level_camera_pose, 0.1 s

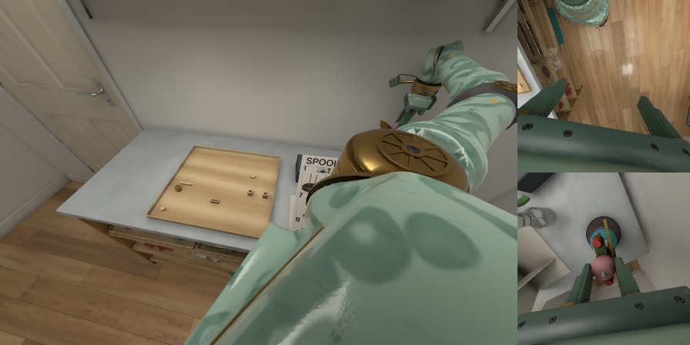R 517 357 554, 0 100 -1, 45 0 89, 34. L -397 226 -123, 0 100 0, -57 0 -82, 110. Base. Head -55 48. Camera 602, 0 74 67, 100 0 0
R629589389500600499545500589034 L401556219500600500443500418110 B500500500 E500500

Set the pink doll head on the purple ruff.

R629590388500600500546500589049 L401557219
